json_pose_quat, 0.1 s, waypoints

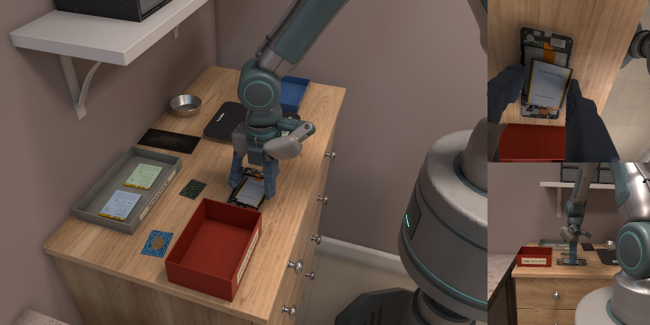R 473 150 872, -10 0 -100, -99 10 10, 66. Camera 303 772 1479, 26 -73 -64, -94 -34 0
{"arm": {"position": [0.473, 0.150, 0.872], "rotation": [0.034, 0.670, -0.740, -0.034], "gripper": 0.066}}

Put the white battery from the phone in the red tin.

{"arm": {"position": [0.473, 0.150, 0.869], "rotation": [0.035, 0.670, -0.740, -0.039]}}
